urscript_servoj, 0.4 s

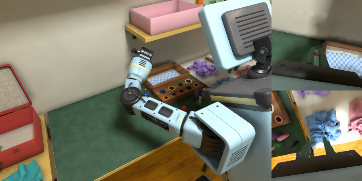R joints 146 63 -97 124 -74 95 -118, 416 -281 154, 1 1 -100, -1 -100 -1, 40. L joints 120 33 -75 79 60 -76 46, 728 211 149, 59 -1 -81, 0 -100 1, 15. Torso joints 320. Base. Camera -148 611 762, 72 -31 -63, -44 -89 -7
servoj([2.5414, 1.1042, -1.7001, 2.1703, -1.2987, 1.6496, -2.0665]) # right
rq_move(162) # right
servoj([2.0910, 0.5675, -1.3144, 1.3790, 1.0419, -1.3337, 0.7996]) # left
rq_move(221) # left
set_torso([0.320])
set_base([0.000, 0.000, 0.0000])

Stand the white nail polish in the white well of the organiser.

servoj([2.0908, 0.5365, -1.3065, 1.4898, 1.0136, -1.4140, 0.9179]) # left
rq_move(236) # left
